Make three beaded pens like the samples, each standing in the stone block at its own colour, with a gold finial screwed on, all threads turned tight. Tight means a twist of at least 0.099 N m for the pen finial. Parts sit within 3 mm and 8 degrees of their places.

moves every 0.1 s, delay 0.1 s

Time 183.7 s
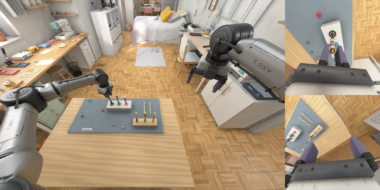C549 R564575328500600500585500447094e581543250 L436640369500600500523500597021e378583312

L500500500500445500500
L500500500500445500500
L500500500500445500500
L500500500500444500500e501499501
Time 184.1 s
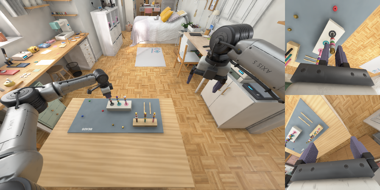C549 R564575328500600500585500447094e581543250 L435640369500600501443499582021e378584312

L500500500499445500500
L500500500500445500500
L500500500500444500500
L500500500500445500500e500499500
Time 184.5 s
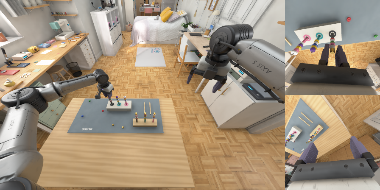C549 R562571327500600500585500448094e579539248 L433636367500600500401500512021e376580309

L500500500500445500500
L500500500500445500500
L500500500500444500500
L500500500500444500500e499497500
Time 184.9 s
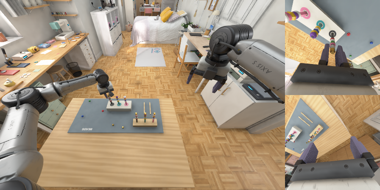C549 R562572327500600500585500448094e579539248 L433637367499600500424500435021e376581309

L500500500500445500500
L500499500500445500500
L500500500500445500500
L500501500500444500500
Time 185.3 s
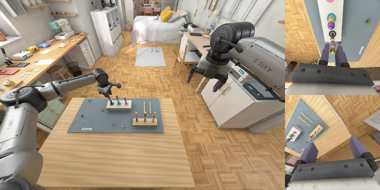C549 R564574328500600500585500447094e580542250 L436639369500600500496500400021e378583312

L500500500500448500500
L500500500500468500500
L500500500500489500500
hold
